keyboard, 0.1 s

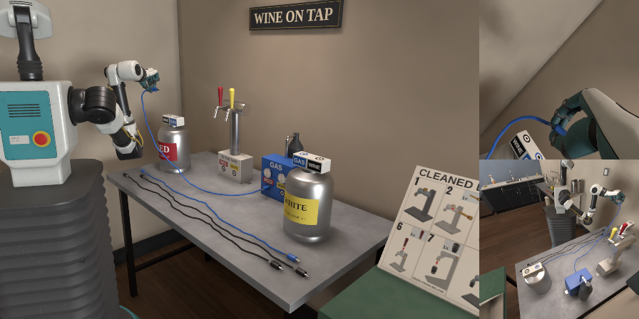R -397 199 1587, 17 80 58, 10 -60 79, 9, tips 16 36 123, 23 60 125, 6 62 124, -10 43 56, -22 42 51. Base. Camera 1363, 0 32 95, 100 -1 0

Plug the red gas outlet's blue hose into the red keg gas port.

> d2 w1 i1 e1 j1 x9
